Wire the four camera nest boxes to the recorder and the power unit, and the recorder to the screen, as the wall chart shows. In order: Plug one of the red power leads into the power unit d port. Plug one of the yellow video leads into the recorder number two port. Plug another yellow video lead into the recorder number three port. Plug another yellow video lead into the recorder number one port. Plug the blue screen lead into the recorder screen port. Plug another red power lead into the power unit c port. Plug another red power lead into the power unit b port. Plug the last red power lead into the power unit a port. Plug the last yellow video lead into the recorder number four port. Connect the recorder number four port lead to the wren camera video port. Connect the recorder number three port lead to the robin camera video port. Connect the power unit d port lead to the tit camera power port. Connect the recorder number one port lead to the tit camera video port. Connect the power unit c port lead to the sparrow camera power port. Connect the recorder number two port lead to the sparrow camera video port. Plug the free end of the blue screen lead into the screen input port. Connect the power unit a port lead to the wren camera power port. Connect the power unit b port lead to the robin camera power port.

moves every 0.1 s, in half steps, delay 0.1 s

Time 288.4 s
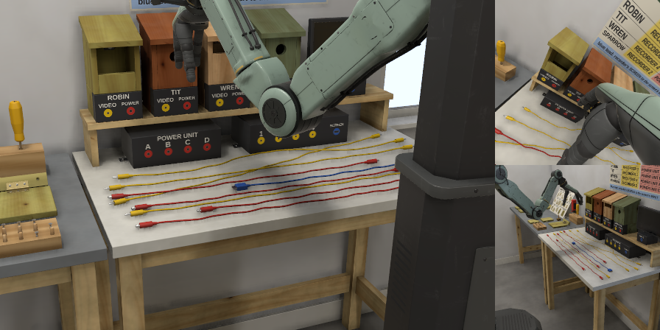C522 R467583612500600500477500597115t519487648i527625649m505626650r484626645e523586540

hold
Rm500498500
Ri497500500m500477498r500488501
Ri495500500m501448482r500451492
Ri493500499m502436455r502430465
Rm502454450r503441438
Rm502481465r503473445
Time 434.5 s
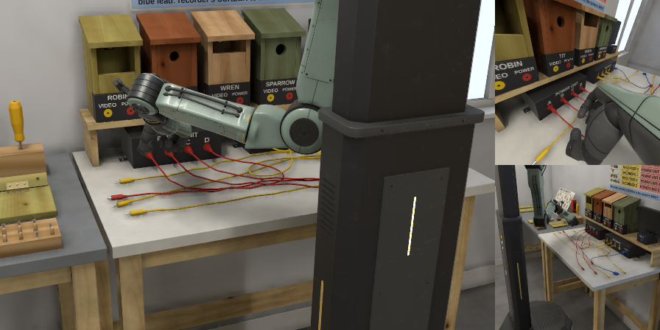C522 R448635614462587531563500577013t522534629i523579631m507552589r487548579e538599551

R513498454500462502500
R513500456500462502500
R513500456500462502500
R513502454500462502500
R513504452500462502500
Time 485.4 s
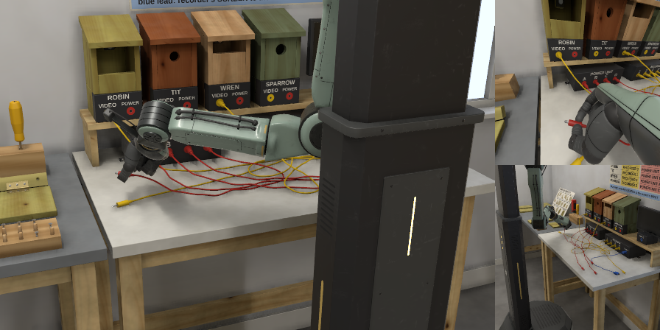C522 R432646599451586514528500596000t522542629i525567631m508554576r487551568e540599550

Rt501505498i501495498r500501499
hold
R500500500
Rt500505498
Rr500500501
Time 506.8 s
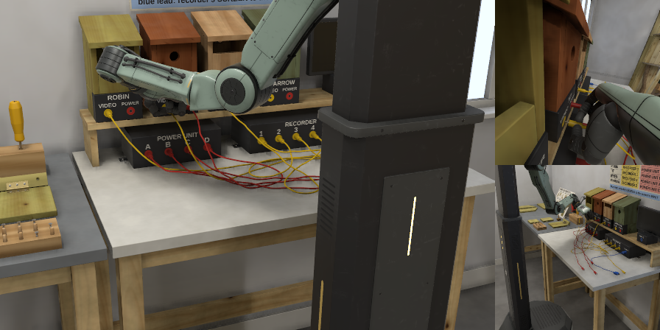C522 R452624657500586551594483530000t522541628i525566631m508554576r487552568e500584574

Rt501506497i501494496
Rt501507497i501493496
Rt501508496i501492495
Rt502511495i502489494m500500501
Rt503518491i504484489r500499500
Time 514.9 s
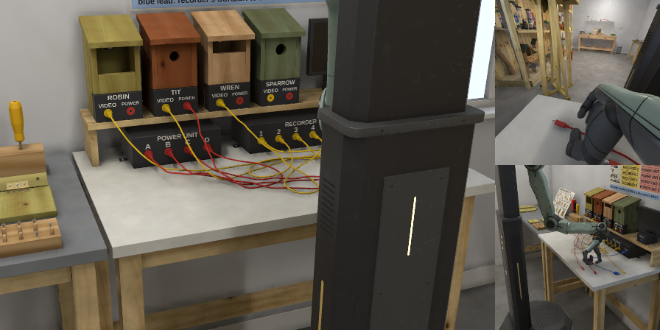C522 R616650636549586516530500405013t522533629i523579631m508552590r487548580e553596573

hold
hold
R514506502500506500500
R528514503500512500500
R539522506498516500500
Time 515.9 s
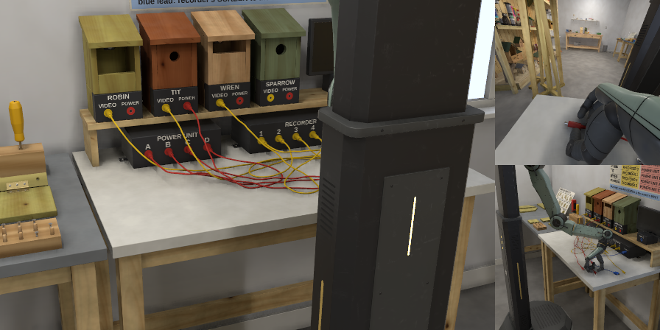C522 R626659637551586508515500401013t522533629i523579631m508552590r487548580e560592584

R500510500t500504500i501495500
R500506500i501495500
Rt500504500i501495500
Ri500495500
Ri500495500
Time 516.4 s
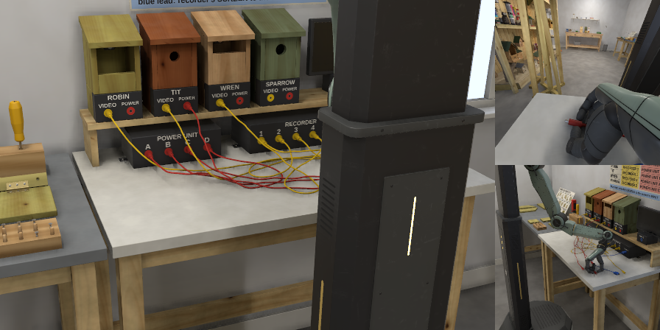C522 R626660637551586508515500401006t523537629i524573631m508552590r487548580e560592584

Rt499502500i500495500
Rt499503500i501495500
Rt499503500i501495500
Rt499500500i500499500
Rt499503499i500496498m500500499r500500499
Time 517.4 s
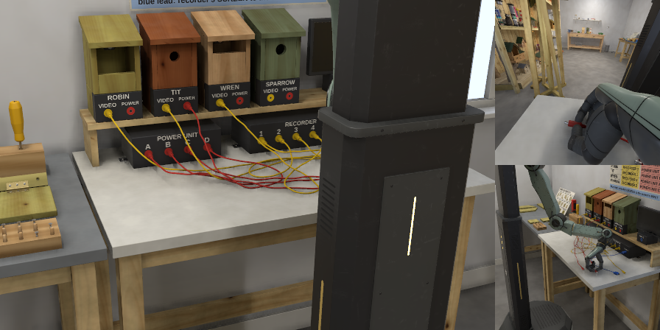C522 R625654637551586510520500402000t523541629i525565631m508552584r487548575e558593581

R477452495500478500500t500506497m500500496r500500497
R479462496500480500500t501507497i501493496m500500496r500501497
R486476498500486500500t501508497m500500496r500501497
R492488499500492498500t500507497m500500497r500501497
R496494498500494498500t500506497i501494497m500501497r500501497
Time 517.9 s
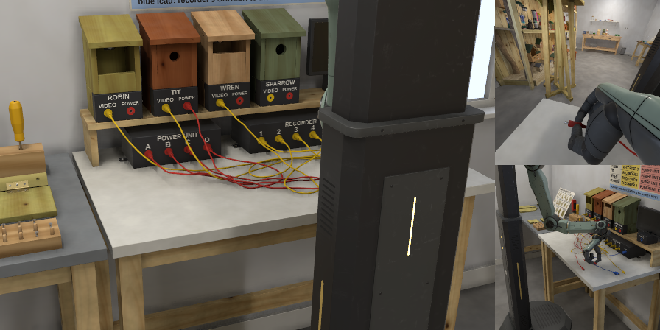C522 R620646636548586518535500406000t522541629i525566631m508552578r487549570e554596571

Rt500504498i501496498
Rm500502499r500502498
hold
hold
R498488500498494500500
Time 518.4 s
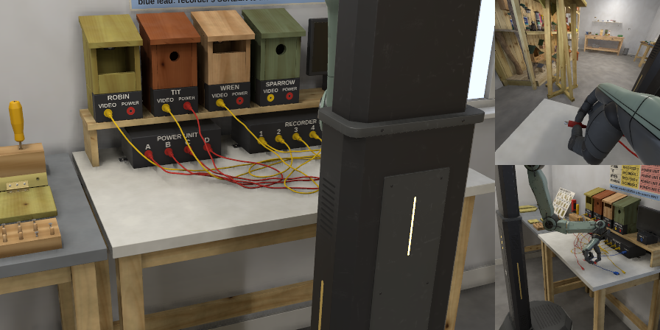C522 R620645636548586519536500407000t522541629i525566631m508554576r487552567e553596571

R494472503498484500500
R481454508498474498500
R468444516498468496500t501505497i501495497
R451442526496468498500
R436446535496468498500t501506497i501494497
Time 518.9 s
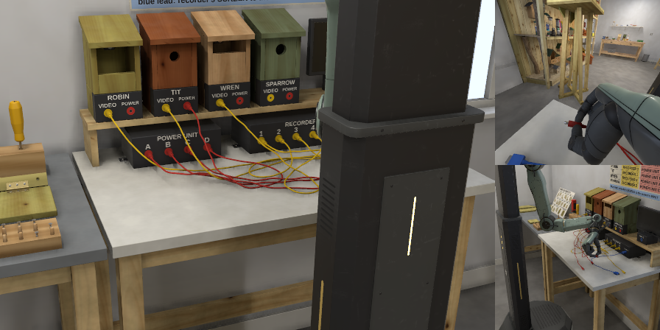C522 R612633640543586527557497418000t523541628i525565631m508554576r487552567e550598564

R426454541498468496500t500508497i501493496
R420464541498468496500i501492496
R422472539498468498500t501510496i502491495
R426482539498466498500t501511495i502490494
R432488538498464498500
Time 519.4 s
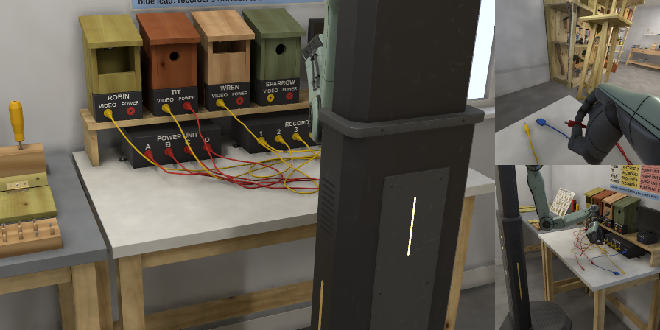C522 R593623651537586536578493437000t523541629i526565631m508554576r487552567e547598563

R434494536498464498500t501510495
R435498533500464496500
R435500533500464496500
R434498536500464498500
R430496538500464498500
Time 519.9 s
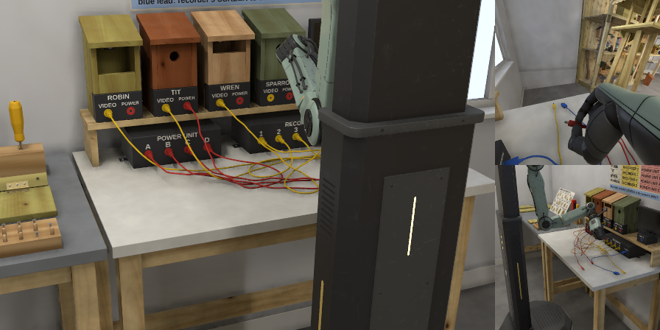C522 R573622662525585546595489470000t522541629i525565631m508554576r487552567e545598559

R426494541500464498500
R420492543500466498500
R417490548502466498500
R419492551502466498500
R428502558500466498500
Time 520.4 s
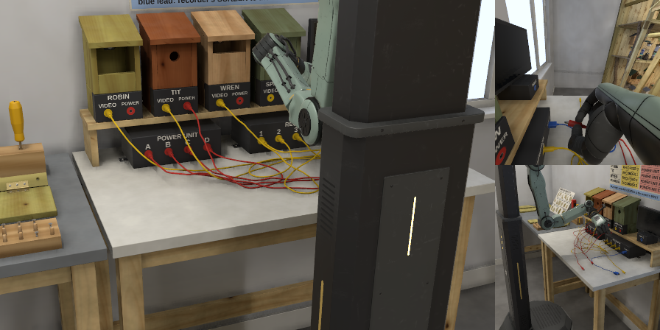C522 R550620675512585552599485502000t522541629i525565631m508554576r487552567e542598562

R437514566500466498500
R456518559502470498500
R473518545502478498500
R487514528502486500500
R495506513
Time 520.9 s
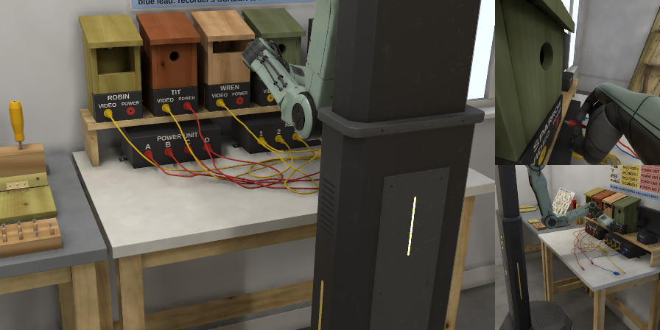C522 R539624689502585553595482525000t522541629i525565631m508554576r487552567e540597568

R498502504t501509496i502491495
R500500502t500505498i501494497m500500499
R500500502500498500500t500504498i501495497
hold
R502500500
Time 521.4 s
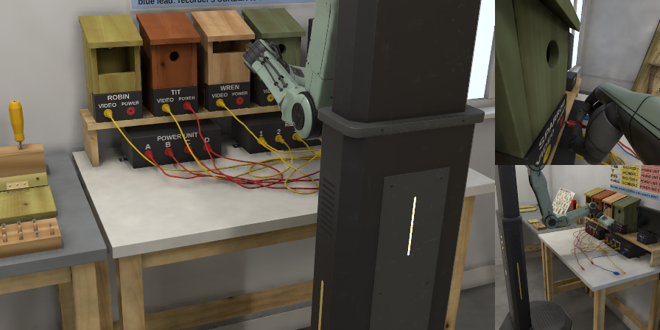C522 R538624690501585553595483527000t522541629i525565631m508554575r487552567e540597568

hold
R500500500
R498500502
R499498506498498500500
R499498506
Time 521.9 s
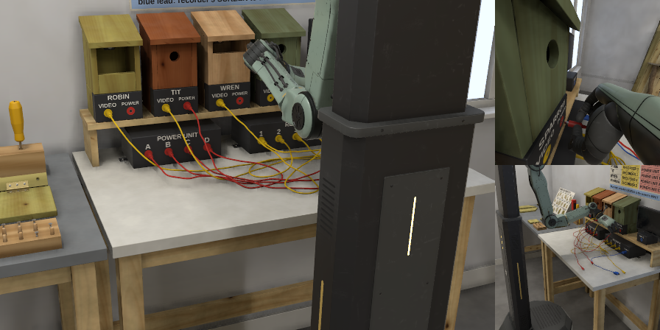C522 R538624690500585553595483527000t522540629i525565631m508554575r487552567e540597568

R499500506
R498500504
R498500504
R498500504
R498498502
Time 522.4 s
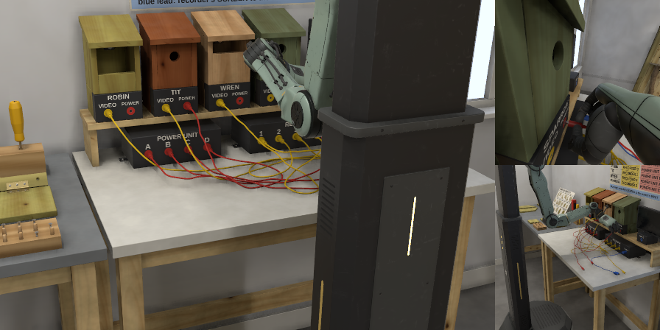C522 R538624692500585553595483528001t522540629i525565631m508554575r487552567e539597570

R496498502t500506497
Rt501505498
Rt501506498i501494497
Rt501507497
Rt501508497i501492496
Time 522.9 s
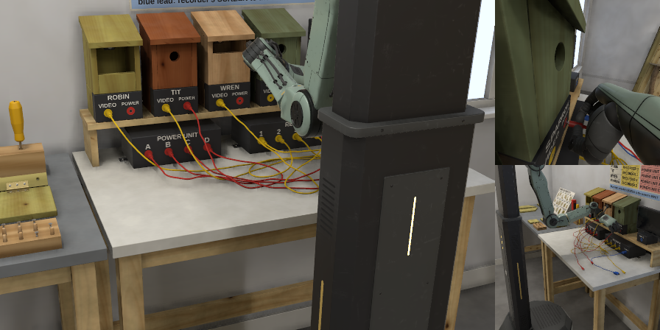C522 R538624692500585553595483528000t521541628i525565631m508554575r487552567e539596570

Rt502509496i502491495
Rt502510496
Ri502490494
Rt502510495
Rt502513494i502488493m500500501
R498498504t503519490i504483488r500500501
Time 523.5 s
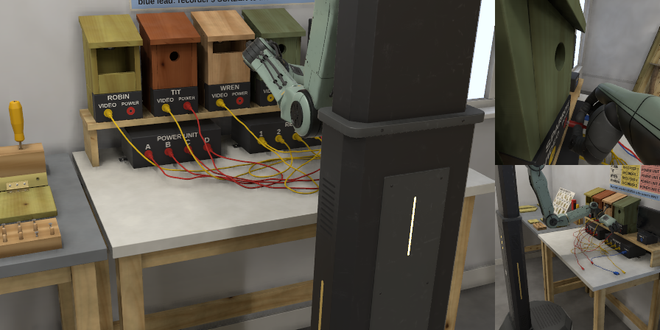C522 R538624692500585553595483528000t522541628i525565631m508554575r487552567e539596570

Rt503520489i504482487
R495498509t503521489i504480487
R494498515r500500499
R494498519
R492498519500500500500
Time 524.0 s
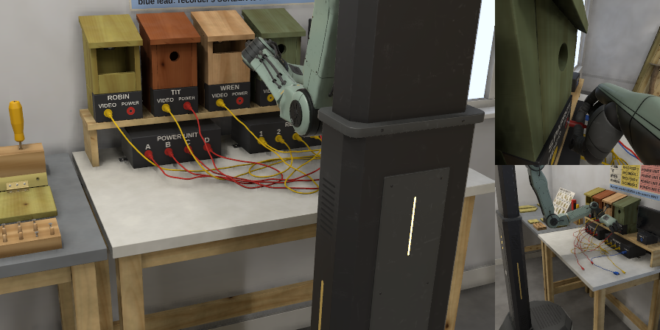C522 R537624693500585552595483528000t520542628i525566631m508554576r487552568e539596571

R492498519
R494500519
hold
hold
R499500508t508519490i504479485
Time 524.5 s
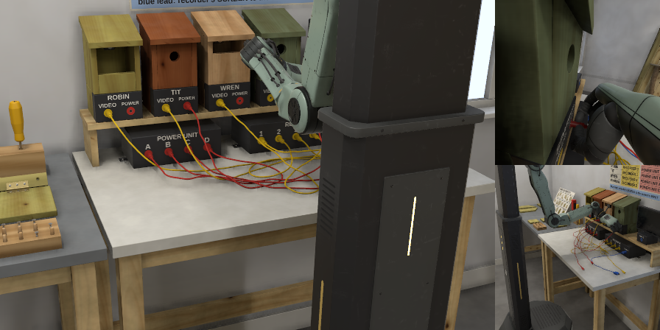C522 R536623694500585552595483528000t518542628i525566632m508554576r487552567e538596573

R499500506
hold
hold
hold
R500500502t504510496i502489494
R502500500t499500500i500499500
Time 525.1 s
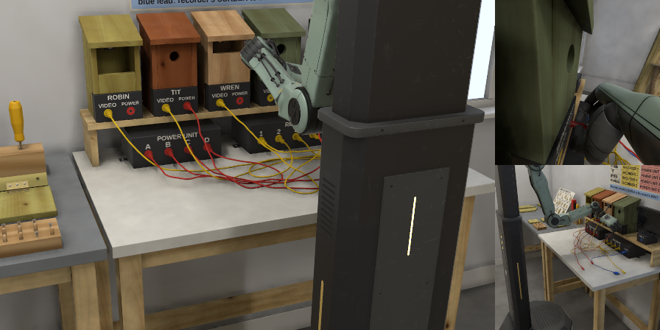C522 R536623694500585552595483528000t519542628i525565632m508554576r487552567e538596573

Rt500499500i500501500
R502498500
R504492496t500499500i500501500
R509484487i500502500
R519474474500504500500t500495500i499505500m500500501r500500501
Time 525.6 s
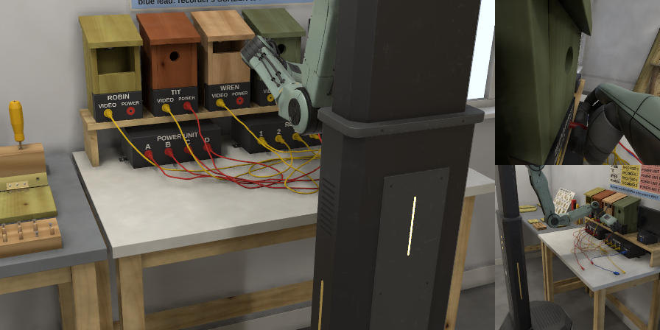C522 R537623694500585552595483528001t519540629i525567632m508554576r487552567e538596572

R534468460498508500500t502491501i498510499m500499506r500498506
R553472452498516502500t503491501i498510499m500498509r500497508
R571482452498524504500t503496500i499507499m500498509r500497508
R582496459496528504500t502501499m500500507r500499506
R585508466496532504500t501503500r500500504
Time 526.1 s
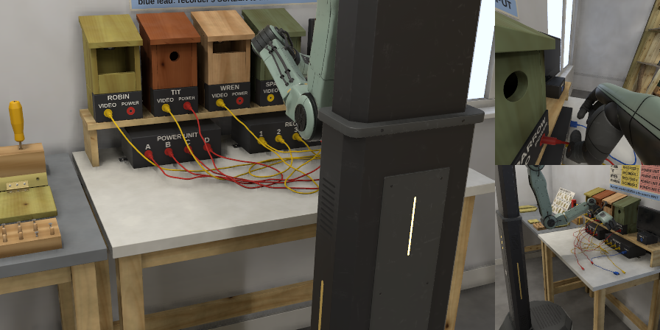C522 R551616682505586551598486514015t522531629i523578631m508552586r487548576e542598565

R586510474496534504500t500502500r500500503
R586508476496534504500m499500501
R584506478496536504500r500500501
R583504483498536504500m500500501
R581504487498534504500
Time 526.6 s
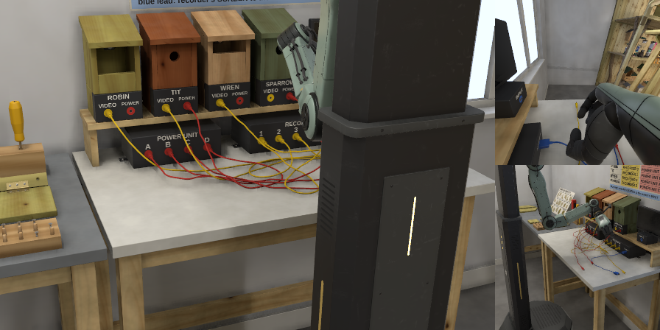C522 R575618674516588545598491483013t522534629i523579631m508553589r487548580e545597568

R579506489498534504500
R579512491498536504500
R580522493498536504500
R576534497500534504500
R574546500500532504500
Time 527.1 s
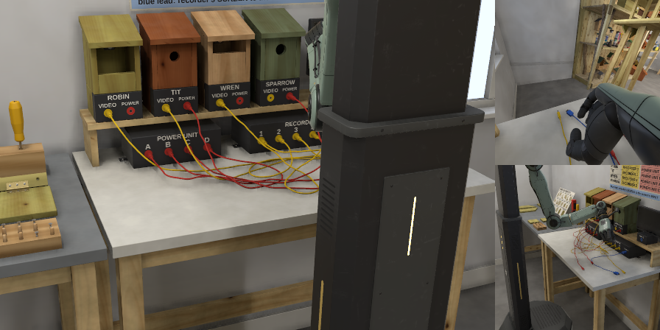C522 R597622671525589538588496452013t522534629i523579631m508553590r487548580e549595578

R571558504500532504500
R565566509500530504500
R558574512500522502500
R548576515500516502500
R534566514500510502500
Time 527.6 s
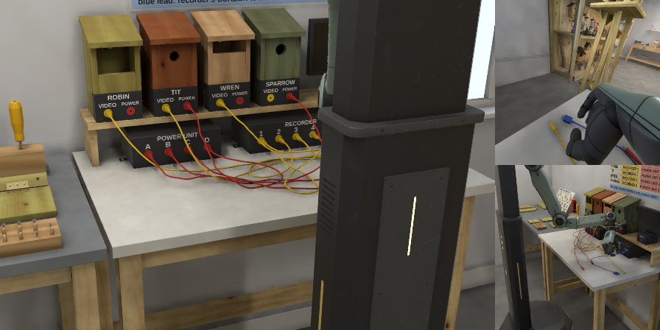C522 R616640672531590531572499431013t522534629i523579631m508553590r487548580e556590590

R521550512502506502500
R509532509502502500500
R503516506
R500506502
hold
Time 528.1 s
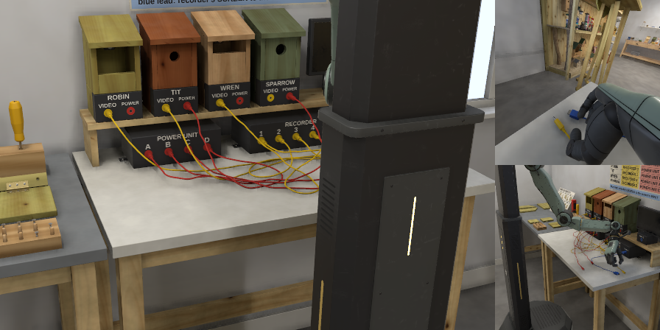C522 R620651675532590530569500428013t522534629i523579631m508553590r487548580e558588595

hold
R509506509502502498500t500501500i500499500
R518514520504502496500t501503499i501497499m500500499r500500499
R525524529507502493500t500501500i500499500m499500500r500501500
R528530531507504493500t500502499i500498499r500500499
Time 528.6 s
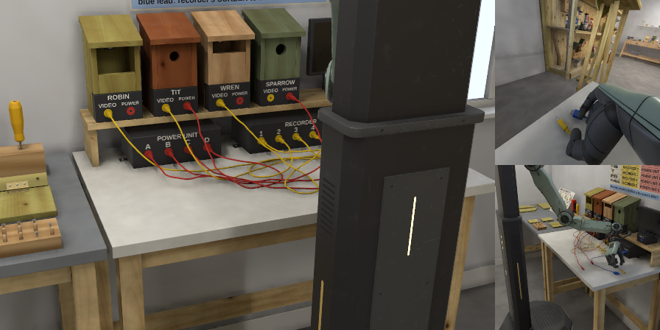C522 R624653678534588532569500427010t522535628i524577630m508553589r487548579e560585599

R521528524506504495500t501505498i501495498m500500497r500500497
R510522515504502498500t500499500i500499500m501500500r500500501
R501514508502498498500t500499501i500502501m500500501
R497506506m500500502r500500502
R495504509500496500500i499503501
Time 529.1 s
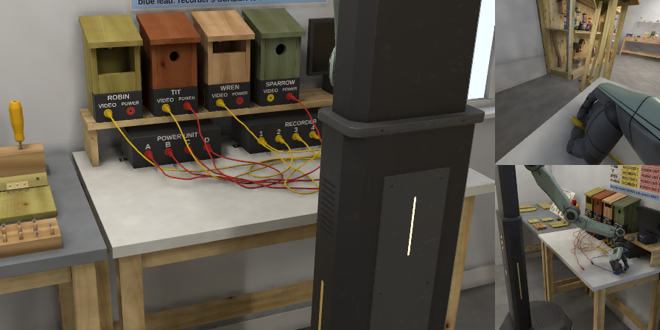C522 R628658683538586535567500426008t522536628i524575630m508552589r487549580e562580606

R493506511500496502500
R497508506m500500501
R502506500502498500500t500502500i500498500
R506504495t500505500i501495500
R505506493t500504500
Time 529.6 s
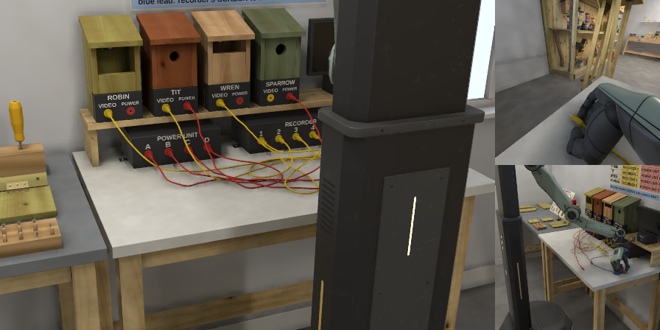C522 R627660685537586536569500428010t522536628i523578631m508552590r487549580e562579607

Ri501495500
Ri500495500
Ri500495500
Rt499501500i500495500m500500499
Rt499500499i500499499
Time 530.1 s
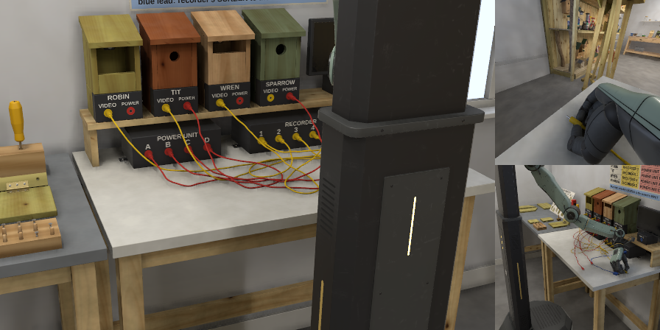C522 R627660684537586536569500428002t523540628i524570631m508552590r487548580e562580607

Rt500504498i501497498m500500497r500500497
Rt500507496i501494496m500500496r500500496
Rt500508497
Rt500508498i501492497m500500496r500500496
Rt501507498m500500496
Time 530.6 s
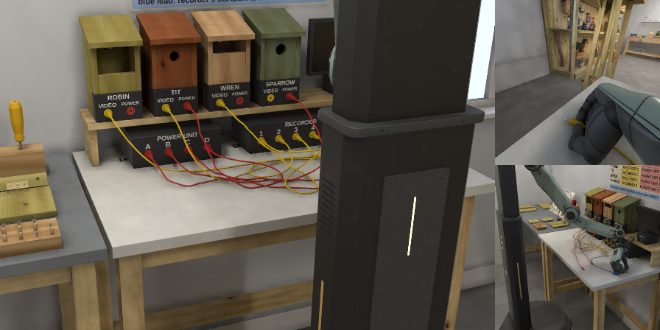C522 R627660684537586536570500428000t522542626i525568629m508553586r487549576e562580607

Rt501507498m500500496r500500497
R500502500m500500496r500501497
R500498500m500500496r500501497
R500488498m500500496r500501497
R496474496500494500500m500500497r500501497
